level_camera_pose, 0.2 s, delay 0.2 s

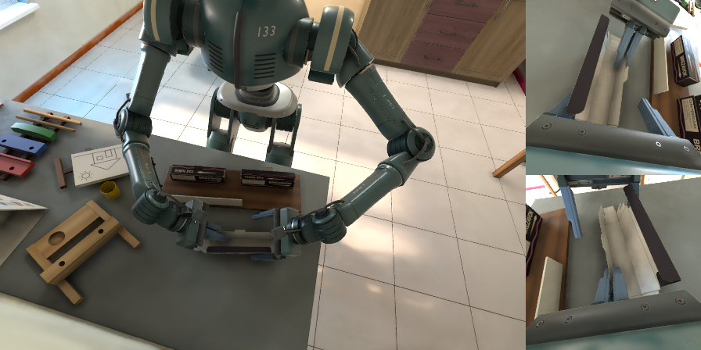R -70 664 264, 72 70 -3, -3 -1 -100, 4. L 21 653 259, -73 67 13, -1 -20 98, 94. Base. Camera 680, 5 82 58, 100 -6 0
R482666316572570497497499400004 L505663315427567513499480598094 B500500500

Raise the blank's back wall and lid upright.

R483668317571570498498500400014 L505666316428569499499501600094
